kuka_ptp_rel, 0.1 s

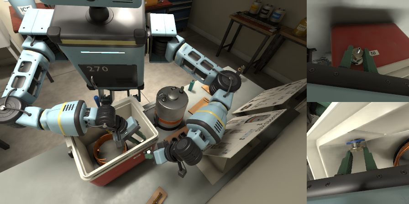R joints 93 12 -94 104 63 -50 75, 389 145 903, 8 61 -79, 39 -75 -54, 28. L joints 97 50 -93 92 119 -69 -125, 458 188 898, -27 -56 -79, 46 -79 41, 25. Torso joints 456. Base. Camera 703 146 1542, -64 9 -76, 7 100 6

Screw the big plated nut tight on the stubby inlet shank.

R: PTP_REL {A1 -0.94, A2 0.89, A3 0.53, A4 -0.15, A5 1.27, A6 1.92, A7 -1.17}
R: GRIP(17.7)
L: PTP_REL {A1 -3.18, A2 1.73, A3 2.35, A4 0.57, A5 2.76, A6 2.71, A7 -5.55}
L: GRIP(0.4)
